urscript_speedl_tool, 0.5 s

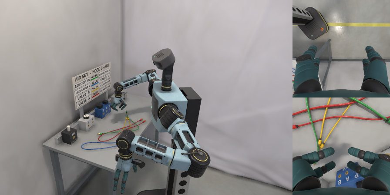R -205 837 1523, 0 100 0, -83 0 -56, 26, tips 19 -21 109, 19 21 109, -19 21 109, -19 -21 109. L -63 733 680, 0 100 0, -37 0 -93, 112, tips 19 66 131, 19 -66 131, -19 -66 131, -19 66 131. Base. Camera 971, 2 42 91, 100 -4 0

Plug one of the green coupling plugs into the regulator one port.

speedl(in_tool([-0.150, -0.170, 0.060, 0.00, 0.00, 0.64]), a=5) # right
rq_move(195) # right
set_thumb([0.000, 0.000, 0.000]) # right
set_index([0.000, 0.000, 0.000]) # right
set_middle([0.000, 0.000, 0.000]) # right
set_ring([0.000, 0.000, 0.000]) # right
speedl(in_tool([0.000, -0.001, -0.001, 0.00, 0.00, 0.00]), a=5) # left
rq_move(0) # left
set_thumb([0.000, 0.000, 0.000]) # left
set_index([0.000, 0.000, 0.000]) # left
set_middle([0.000, 0.000, 0.000]) # left
set_ring([0.000, 0.000, 0.000]) # left
set_base([0.000, 0.000, 0.000])
